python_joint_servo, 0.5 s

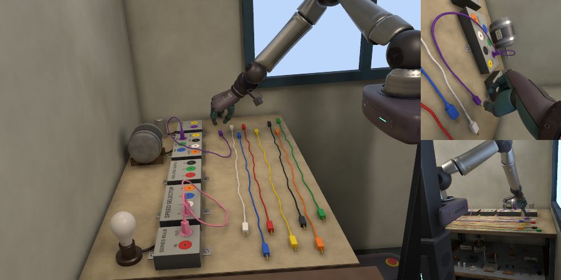R joints 68 64 37 90 20 -5 -107, 556 -369 63, 15 -44 -89, 96 30 1, 11, tips 15 28 124, 15 65 126, 6 43 74, -10 40 66, -22 39 59. Torso joints 716. Base. Camera 600 985 580, 0 -92 -40, -100 3 -8
arm.servo_j([1.179, 1.116, 0.640, 1.573, 0.355, -0.079, -1.871])
arm.gripper.move(0.011)
arm.move_thumb(0.015, 0.028, 0.124)
arm.move_index(0.015, 0.065, 0.126)
arm.move_middle(0.006, 0.043, 0.074)
arm.move_ring(-0.010, 0.040, 0.066)
arm.move_little(-0.022, 0.039, 0.059)
torso.move(0.716)
base.move(0.000, 0.000, 0.000)

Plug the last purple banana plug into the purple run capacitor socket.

arm.servo_j([1.145, 1.108, 0.603, 1.569, 0.391, -0.095, -1.841])
arm.move_ring(-0.010, 0.040, 0.065)
arm.move_little(-0.021, 0.039, 0.059)
